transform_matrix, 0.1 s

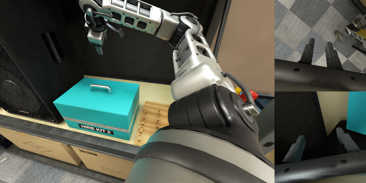R 496 -430 1228, 53 -49 -69, -23 70 -67, 70. L 262 421 1051, 19 -18 -97, -69 -73 0, 26. Base. Head -58 37. Camera 86 -74 1342, 42 -68 -60, -85 -53 0
right matrix: -0.816 -0.227 0.532 0.496 -0.515 0.703 -0.490 -0.430 -0.262 -0.674 -0.691 1.228; gripper: 0.070
left matrix: 0.701 -0.688 0.187 0.262 -0.665 -0.725 -0.178 0.421 0.258 0.000 -0.966 1.051; gripper: 0.026
base: 0.000 0.000 0.000
head: -1.017 0.638

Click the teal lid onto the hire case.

done
